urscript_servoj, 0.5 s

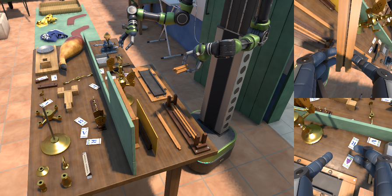R joints 42 6 92 53 -105 39, 520 -419 249, 60 6 -80, 11 -99 0, 43, tips 0 -30 146, 12 30 147, -12 30 147. L joints 8 -17 120 69 -81 89, 442 103 308, 39 -43 -82, 10 -86 50, 27, tips 0 25 144, 12 -19 146, -12 -19 146. Torso joints 845. Base. Camera 1265 843 947, -47 -63 -62, -80 59 1
servoj([0.7351, 0.1069, 1.6017, 0.9242, -1.8290, 0.6843]) # right
rq_move(169) # right
set_thumb([0.000, -0.030, 0.146]) # right
set_index([0.012, 0.030, 0.147]) # right
set_middle([-0.012, 0.030, 0.147]) # right
servoj([0.1414, -0.2944, 2.0873, 1.2083, -1.4087, 1.5461]) # left
rq_move(201) # left
set_thumb([0.000, 0.025, 0.144]) # left
set_index([0.012, -0.019, 0.146]) # left
set_middle([-0.012, -0.019, 0.146]) # left
set_torso([0.845])
set_base([0.000, 0.000, 0.0000])

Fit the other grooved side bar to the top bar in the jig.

servoj([0.7350, 0.1070, 1.5877, 0.9211, -1.8206, 0.6730]) # right
set_index([0.012, 0.029, 0.147]) # right
set_middle([-0.012, 0.029, 0.147]) # right
servoj([0.1410, -0.2955, 2.0757, 1.2102, -1.4039, 1.5339]) # left
rq_move(230) # left
set_thumb([0.000, 0.003, 0.136]) # left
set_index([0.012, 0.001, 0.138]) # left
set_middle([-0.012, 0.002, 0.137]) # left
set_torso([0.820])
